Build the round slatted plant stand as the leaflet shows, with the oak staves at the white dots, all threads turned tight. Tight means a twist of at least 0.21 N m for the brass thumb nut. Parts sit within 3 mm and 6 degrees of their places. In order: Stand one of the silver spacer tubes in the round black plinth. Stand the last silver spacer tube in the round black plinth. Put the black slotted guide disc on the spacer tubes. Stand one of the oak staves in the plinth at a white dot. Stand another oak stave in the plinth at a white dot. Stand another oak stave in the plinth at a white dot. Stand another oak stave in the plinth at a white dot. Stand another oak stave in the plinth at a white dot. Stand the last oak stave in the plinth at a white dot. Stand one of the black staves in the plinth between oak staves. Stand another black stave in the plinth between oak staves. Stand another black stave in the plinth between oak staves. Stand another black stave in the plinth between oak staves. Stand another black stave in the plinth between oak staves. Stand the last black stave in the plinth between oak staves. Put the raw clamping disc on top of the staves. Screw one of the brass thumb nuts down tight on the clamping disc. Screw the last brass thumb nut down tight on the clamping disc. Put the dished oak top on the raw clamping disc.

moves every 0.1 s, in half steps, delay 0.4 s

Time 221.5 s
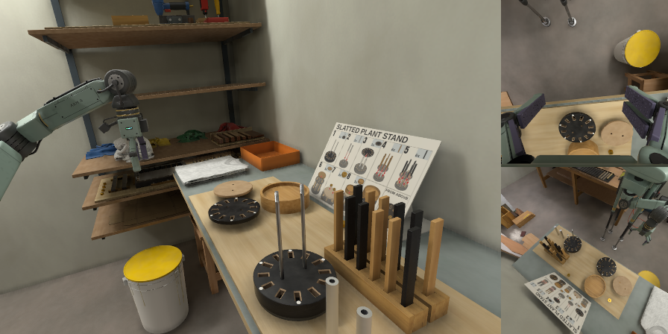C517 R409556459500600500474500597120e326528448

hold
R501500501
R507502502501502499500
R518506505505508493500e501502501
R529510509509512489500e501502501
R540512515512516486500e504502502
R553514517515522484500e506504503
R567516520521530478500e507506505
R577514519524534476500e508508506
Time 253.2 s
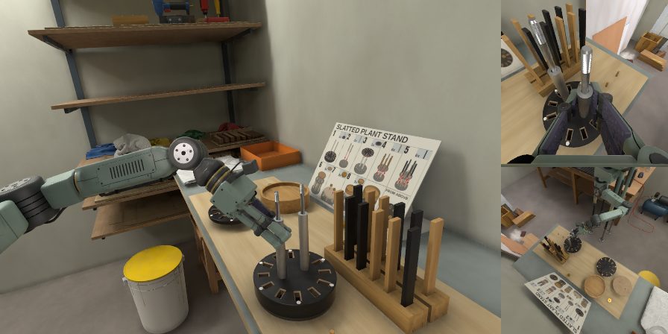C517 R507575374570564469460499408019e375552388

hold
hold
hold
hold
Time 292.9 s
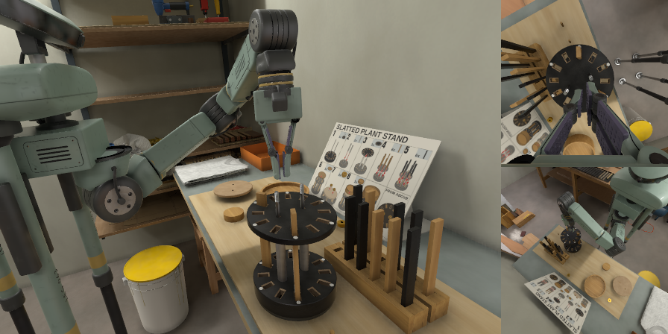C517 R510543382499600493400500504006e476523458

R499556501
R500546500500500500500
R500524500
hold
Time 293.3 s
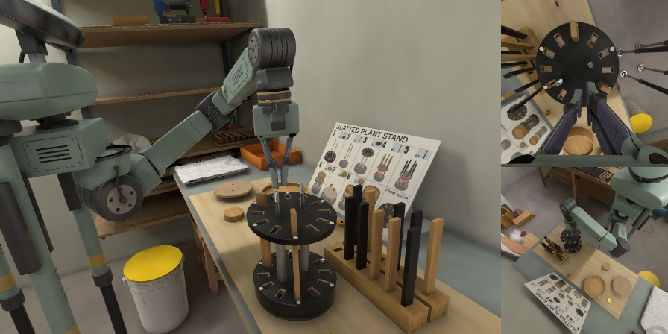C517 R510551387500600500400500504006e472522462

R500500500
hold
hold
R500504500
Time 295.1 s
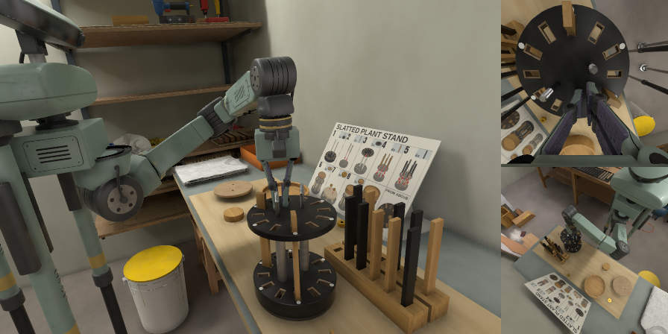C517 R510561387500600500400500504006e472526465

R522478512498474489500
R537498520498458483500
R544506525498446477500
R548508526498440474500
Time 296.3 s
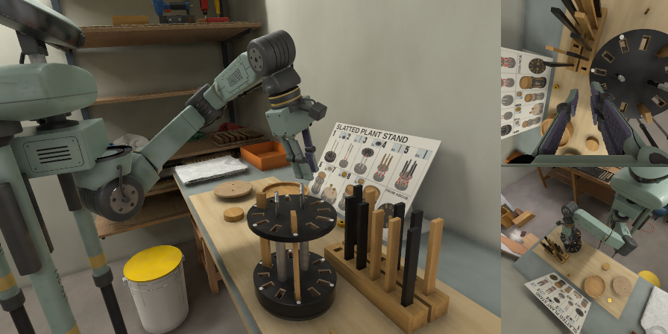C517 R528549396528596507428526436021e465516466

R556508487476446465500e528524486
R557508483476446465500e524510481
R555508483476448465500e524502476
R552506486478450466500e524502473
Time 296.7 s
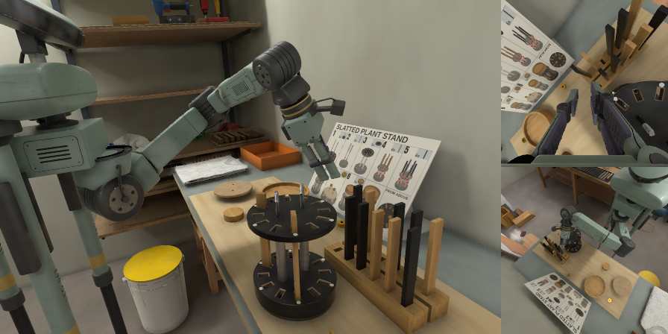C517 R539551398544589514469529409021e468519465

R546508488480456469500
R532514490486470478500
R519518494491484487500
R507514496497492494500
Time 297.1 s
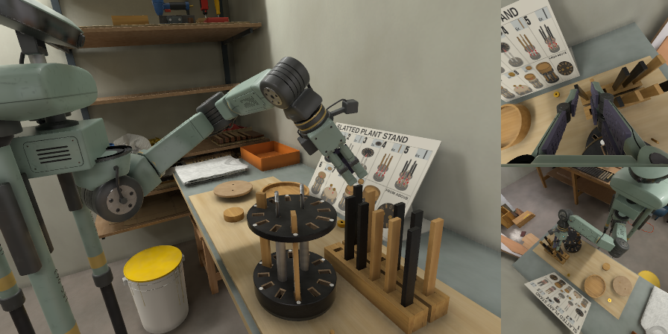C517 R551553395559579520513515402021e474522461

hold
hold
hold
hold
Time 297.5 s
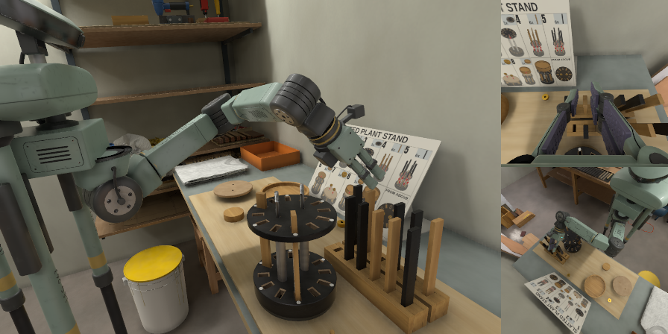C517 R558555393565571526536500407021e478524457

hold
hold
R500520503
R500538503
R500546503
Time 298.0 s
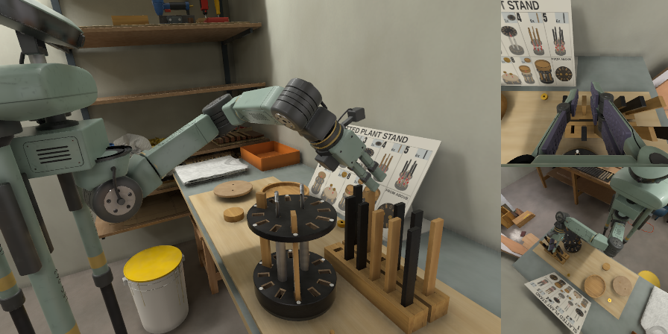C517 R558556393565571527538500407021e478524456

R500538500
R500524500
hold
hold
R500500500500500500479
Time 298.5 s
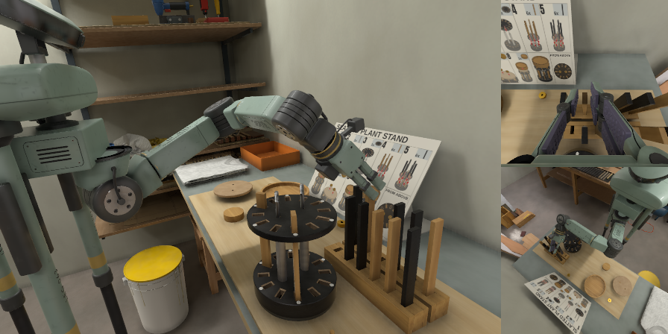C517 R558562393565571527538500407021e479526457

R500500500
hold
hold
hold
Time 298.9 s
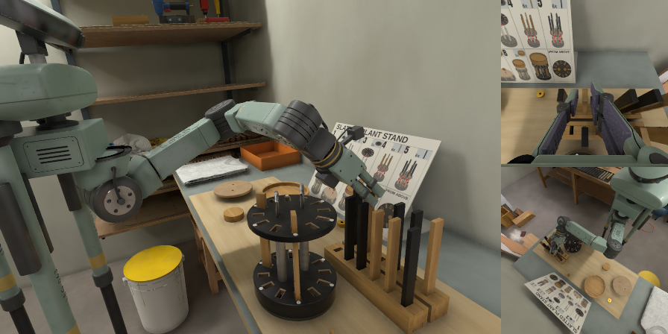C517 R558565393565571527538500407021e479528458

hold
hold
hold
hold
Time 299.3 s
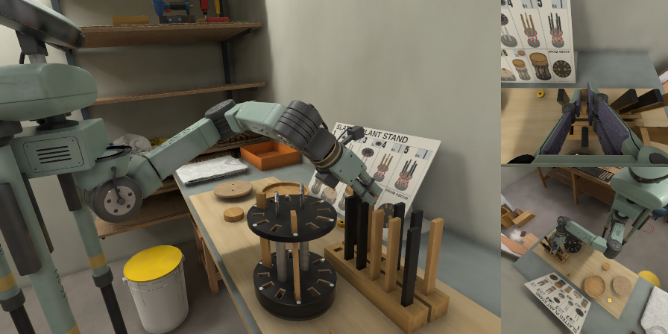C517 R558565393565571527538500407009e479528458

hold
R500476500
R500450500
R500420500499502501500
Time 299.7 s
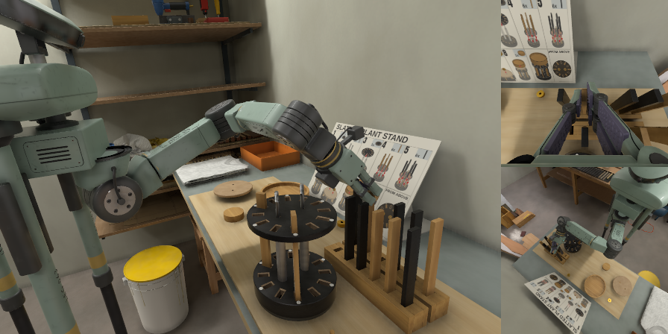C517 R558565393565571527538500407008e479528458

R500402500500506500500e487470495
R499390501500522500500e491496511
R500390503499538499500e486510526
R501392507499546499500e479504530
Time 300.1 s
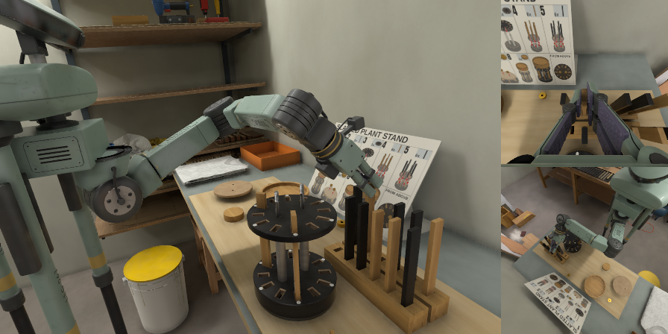C517 R558559393565571527537500407008e478526457

R501392504501550499500e478494523
R499392501501550499500e484494515
R499400501499548499500
R493426504499542499500
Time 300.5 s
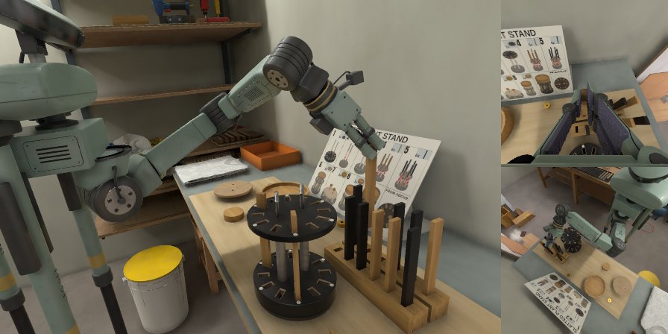C517 R558536393569571513520500402008e476523459

R486454502500538497500
R470480500501540499500
R456496499500544500500
R448502502500548500500
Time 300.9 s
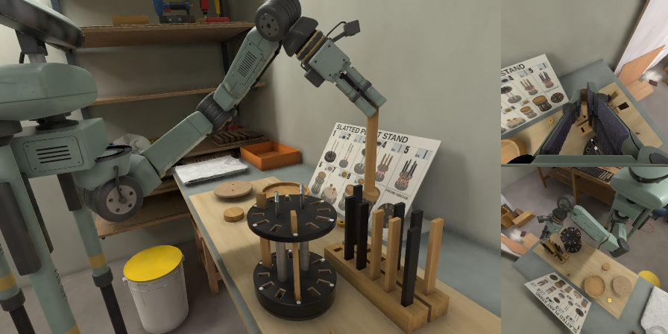C517 R558515394570571489485499401008e473522462

R446504500500550500500
R446504500500550503500e493534522
R445504499500550503500
R445502502501552501500
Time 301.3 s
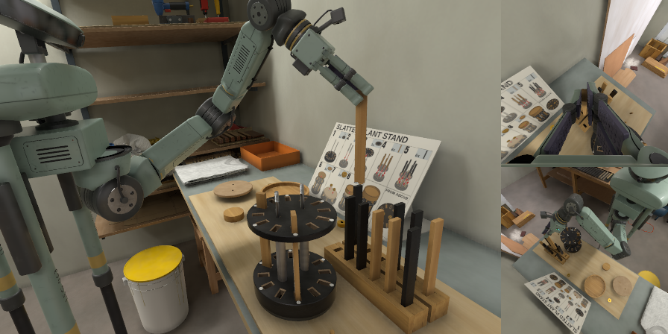C517 R551511394564570469456500410008e471526467

R446504500500552500500
R446504500500552503500
R446504500501550501500
R443502500501552501500
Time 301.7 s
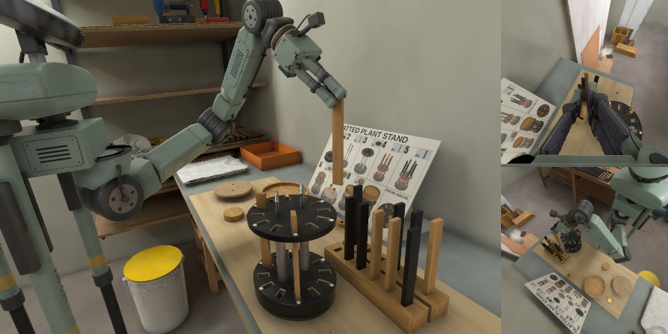C517 R539511394549570448427500431008e470534472

R443502500501552501500e500504500
R446504500501548501500e493492504
R449502503501546501500e493490504
R459502502501538501500e488486505
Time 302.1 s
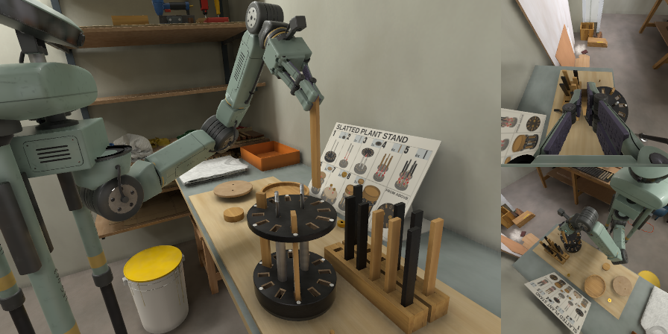C517 R528511395527570434407501462008e471540472

R472502501501526501500e487482506
R486502499501514501500e488488505
hold
hold
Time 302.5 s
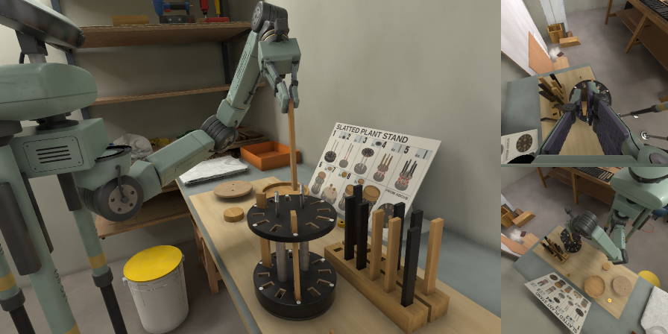C517 R517512395504570429400501496008e471540472

R500500500
hold
hold
hold
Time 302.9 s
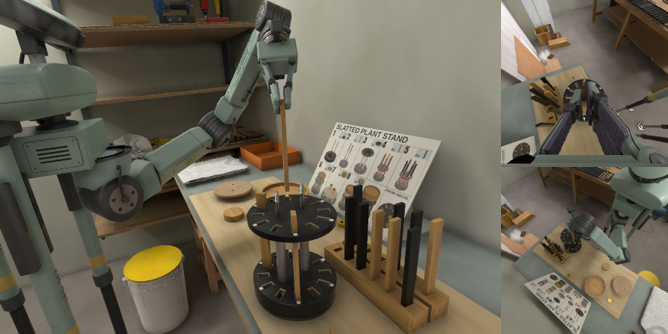C517 R514512395497571429400500504008e469538473

R500512503499500499500
R500522506499498499500
R500526506
R500522503
R500522500
R500526500
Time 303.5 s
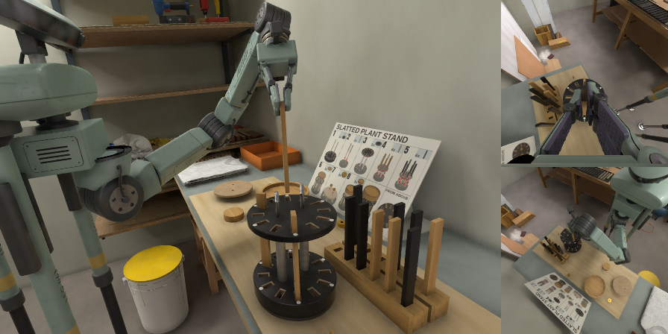C517 R514514395497571429400501504008e469538474

R500536500
R500548500
R500562500
R500570500
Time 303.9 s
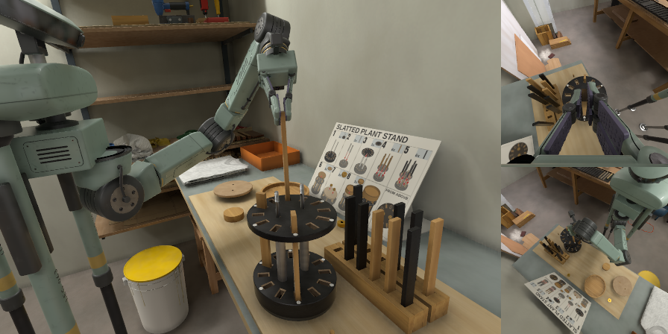C517 R514519396498571429400501503008e468543476

R500574500
R500574500
R500574500
R500572500
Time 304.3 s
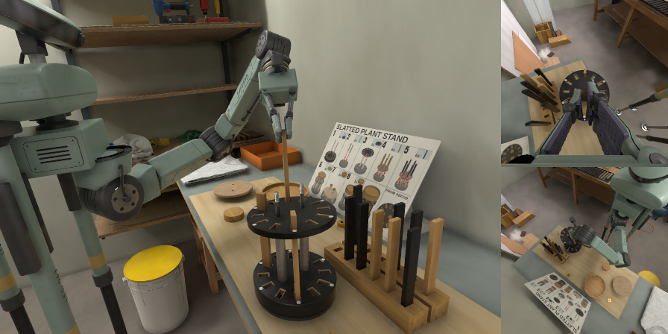C517 R514529396498570429400501503008e467550478

R500564500
R500556500
R500546500
R500536500500500500510
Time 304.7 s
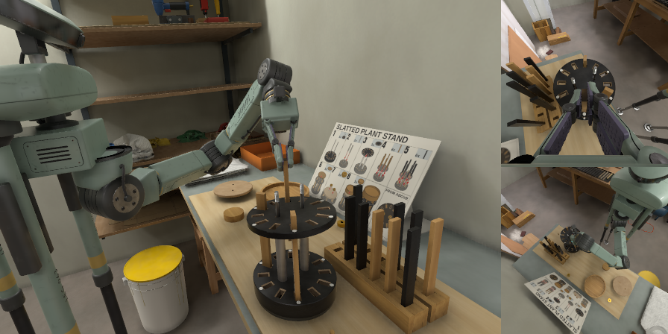C517 R514545396498570429400501504008e464562481

R500520500500500500508
hold
hold
hold
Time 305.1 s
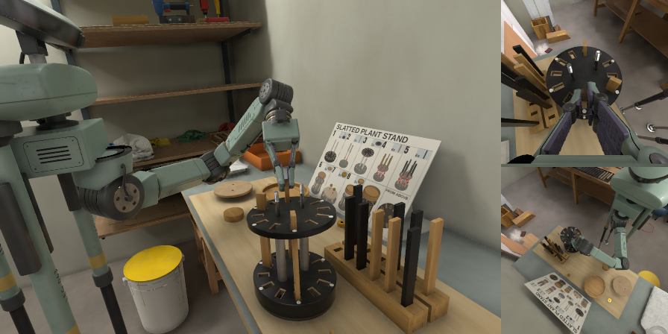C517 R514556396498570429400501504008e461571482

hold
R500478500
R500458500500500500492
R500450497506500500500
R500456492511500501500
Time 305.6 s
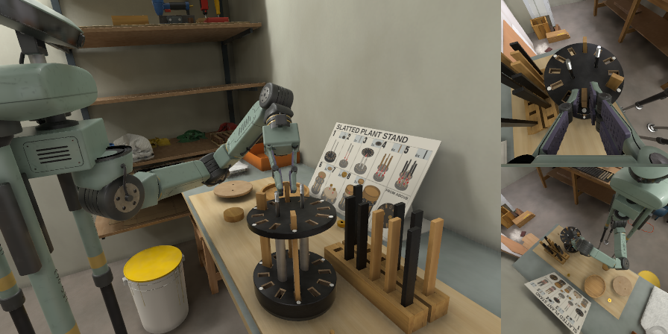C517 R514558396498570429400501504016e461573482

R502460482520500498500
R504466475528500499500
R506470468534500499500
R506474465537500499500e525388462
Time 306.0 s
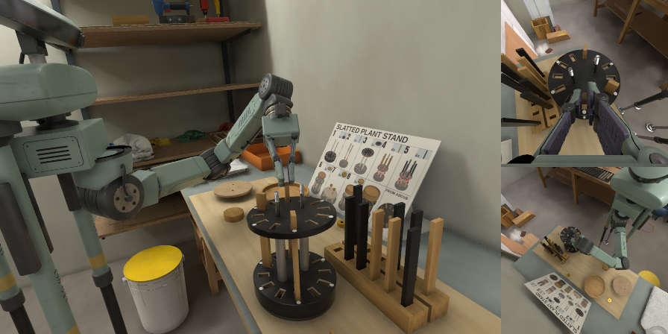C517 R514551396498571430400501503006e462567481

R504482466534500499500e510390464
R503488468528500499500e509410462
R504496472523500498500e514446465
R504500478518500499500e514462468
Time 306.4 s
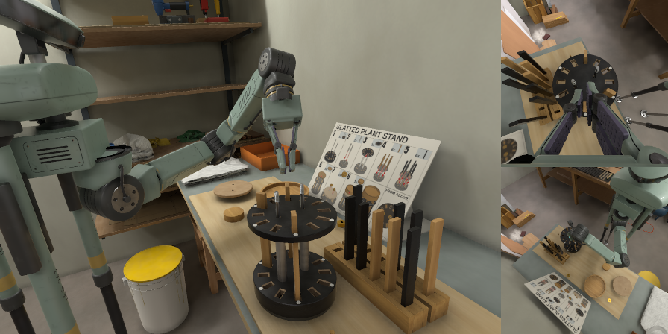C517 R515544391498583445400500504006e469550476

R504504472521500500500e518458460
R504508466528500499500e521452449
R506514459534500499500
R506522459536500497500
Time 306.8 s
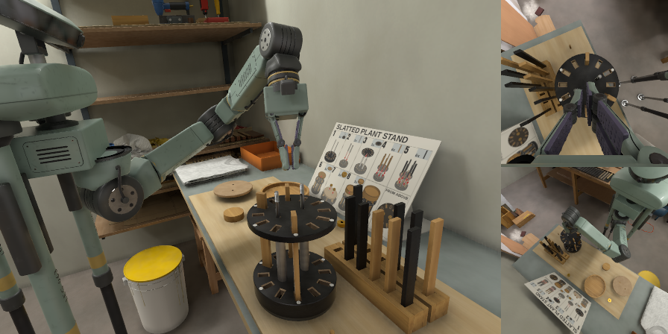C517 R516541384499593464400500504006e471531469

R506524468530498497500
R503528476523500498500
R502542487513500499500
R500556494
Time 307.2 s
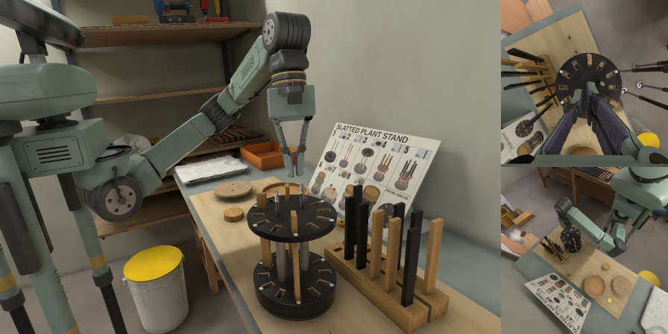C517 R517543376499599486400499504006e477520454

R500558500
R500548500
R500526500
hold
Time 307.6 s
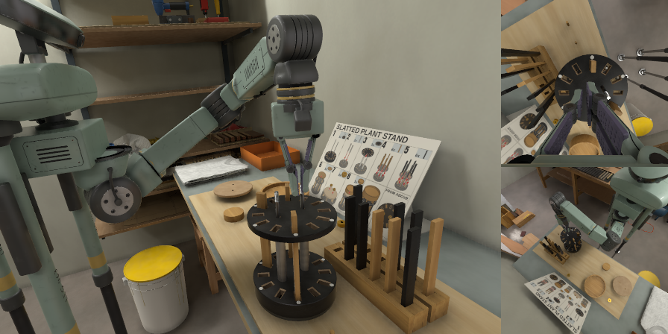C517 R518549372500600500400500504006e480518449

R500500500
hold
hold
hold
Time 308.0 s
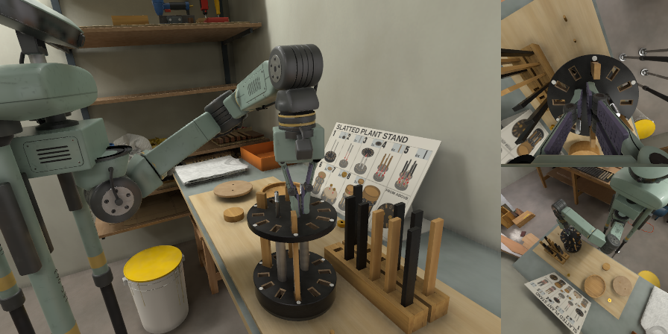C517 R518559372500600500400500504006e481522451

R500502500
R500506500
R500510500
R500510500
R500508500
R500508500
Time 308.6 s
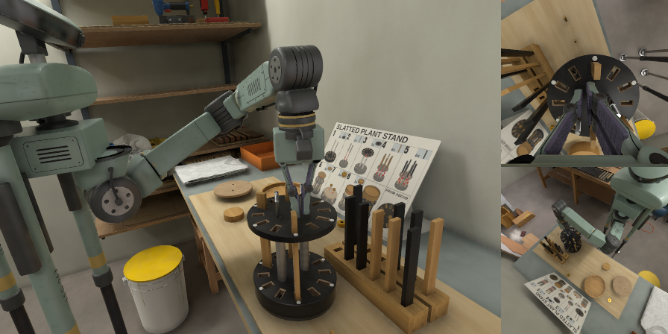C517 R518559372500600500400500504006e481522451

hold
hold
hold
R500482500
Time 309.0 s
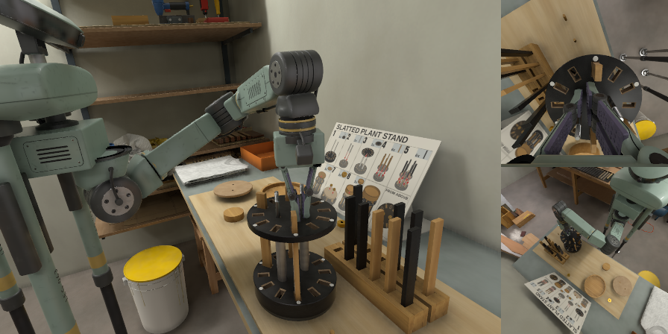C517 R518561372500600500400500504006e481523451

R500458500
R500438500
R501432499501498499515
R510448496502490496500
R522472494499478493500
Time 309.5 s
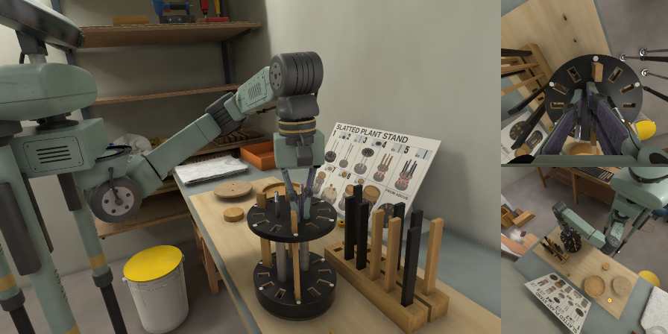C517 R518560372500600500400500504006e481522451

R539494492499460487500
R552504488498448483500e506496483
R560508483498440480500e515506478
R563510483497436479500e515504475
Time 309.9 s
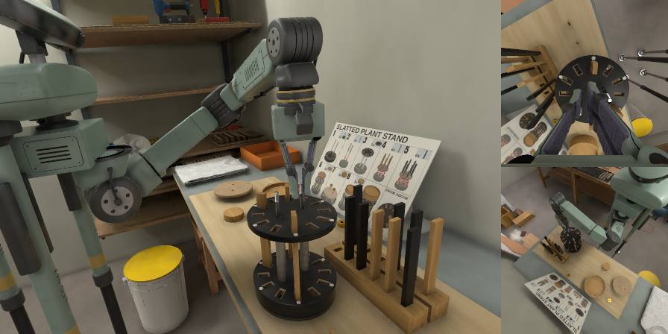C517 R518548371501600500400501501013e479516448

R564510485497434476500e521510473
R564508485497434476500e520508468
R566510483494434476500
R566510483490434474500e517508468
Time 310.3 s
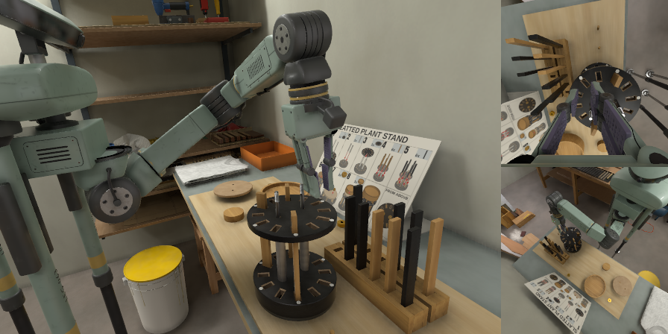C517 R528547369511599501406511467021e481515444

R565510482486434472500e523520471
R566512483483436472500e520518471
R566510483482440471500
R563508483480440469500
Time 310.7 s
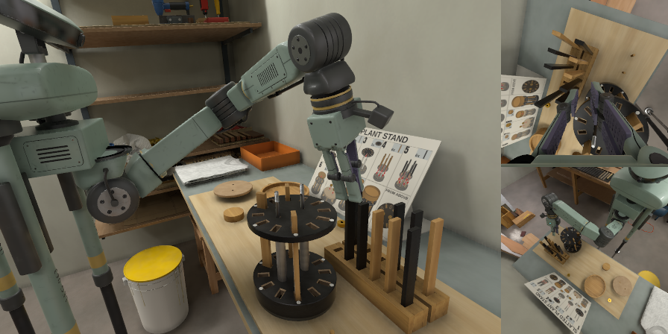C517 R541549366525597507434523428021e484516437

R563508483480440469500e517518468
R563508483480442469500e524532464
R559510484480446472500e523528463
R547508490484456477500
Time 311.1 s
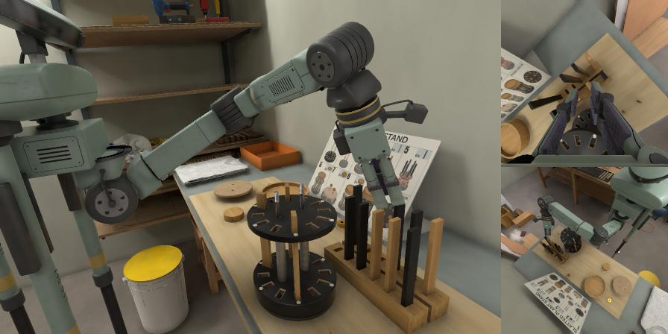C517 R555552362539591512478522405021e488519431

R533514492490468482500
R519520494493482490500
R509516498497492494500
R503506500
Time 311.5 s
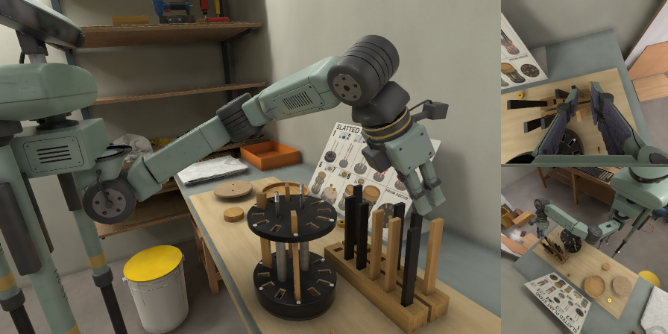C517 R568553359550584518522508403021e492523423

hold
hold
hold
hold
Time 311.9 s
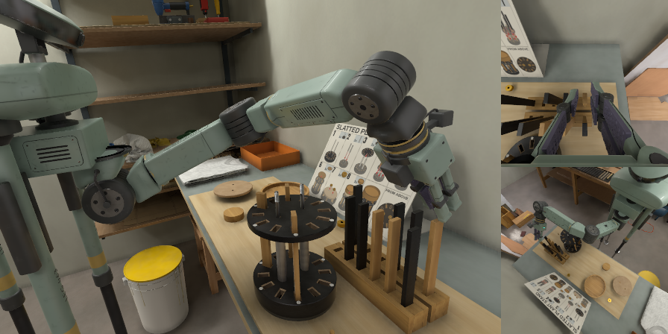C517 R573556358554581522538500407021e494525420

hold
R500518500
R501536499
R501546499
R500540500
R499524501
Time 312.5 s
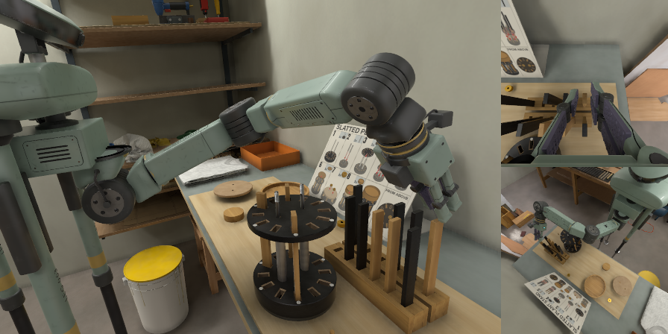C517 R573556358555581522537500407021e494525420

hold
hold
R500500500500500500479
hold
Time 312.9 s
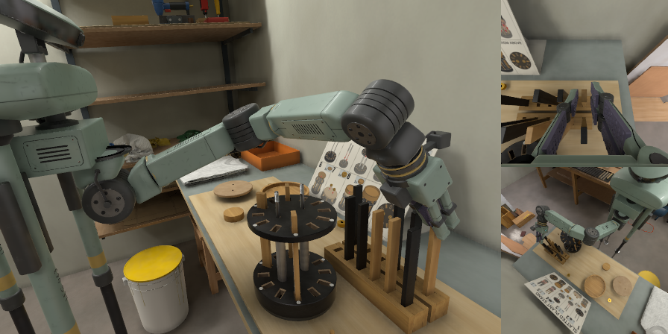C517 R573565358555581522537500407021e495528421

hold
hold
hold
hold
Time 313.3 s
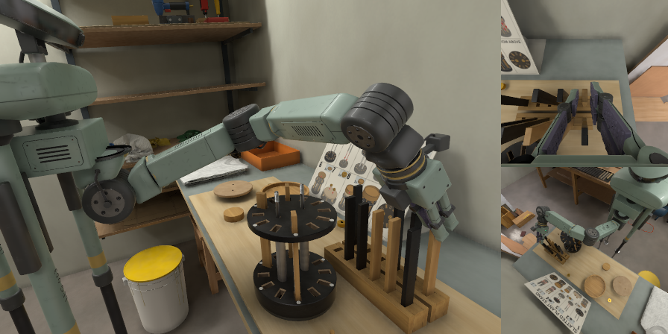C517 R573565358555581522538500407017e495529422

hold
hold
hold
hold
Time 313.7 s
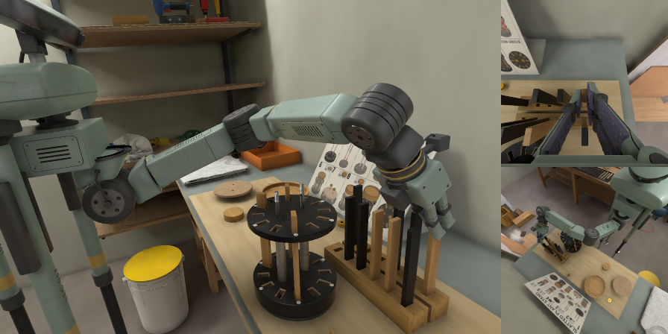C517 R573565358555581522538500407008e495529422

R500480500
R500456500
R499426499
R500408500500504500500
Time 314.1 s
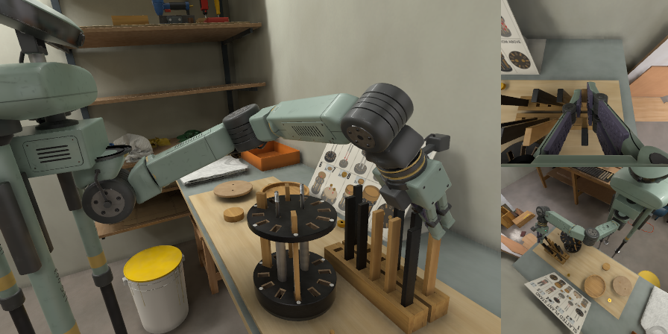C517 R573565358555581522537500407008e495529422

R500396500500518500500
R500394500500534500500e482468513
R501392501500544500500e489486518
R503392503500548500500e491490514
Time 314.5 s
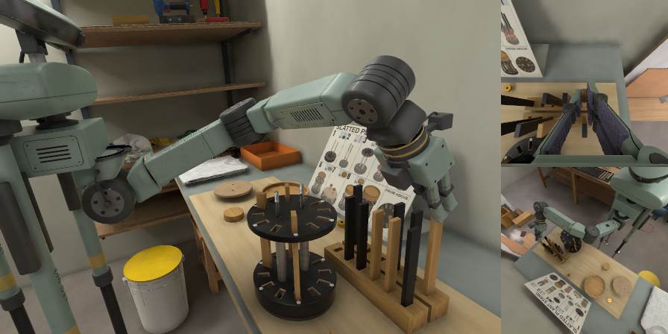C517 R573554358555581522537500407008e494525420

R501398504499548499500
R500402503500546497500e490484501
R494420503500538497500e497494497
R484446503500530500500e498498504
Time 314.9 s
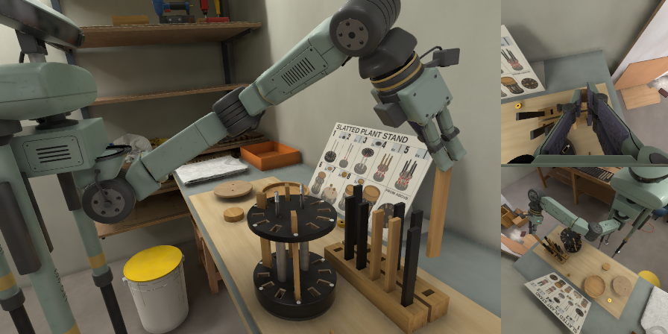C517 R573532358558581507513500401008e490519421

R463472509500524500500
R438490515500520500500
R414502521500520500500
R400506523501522501500
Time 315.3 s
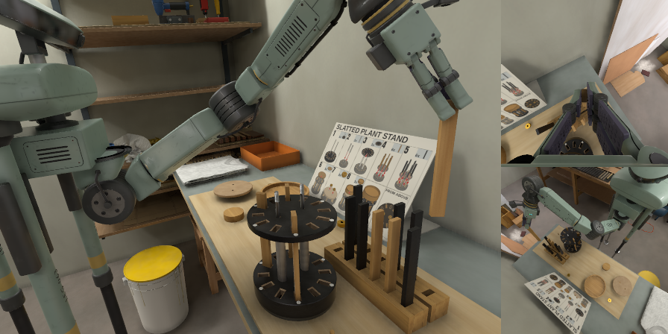C517 R572513359558581489482500402008e489516422

R394504526500522503500
R394504526500522503500
R400506523501522504500
R408506521501520504500
